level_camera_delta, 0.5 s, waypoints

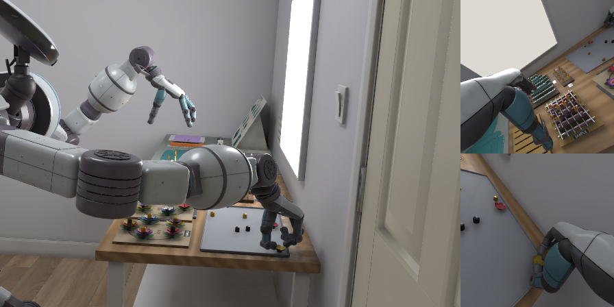R 169 526 1507, 0 100 0, 86 0 51, 12, tips 24 34 133, 26 79 135, 8 54 89. L -199 296 2175, 0 100 0, -100 0 2, 119, tips 21 14 152, 30 -130 154, 6 -130 154. Camera 538, 1 18 98, 100 -7 0

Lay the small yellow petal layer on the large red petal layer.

R497473503500500500499t500500500i500499500m500500500 L500500500500500500500
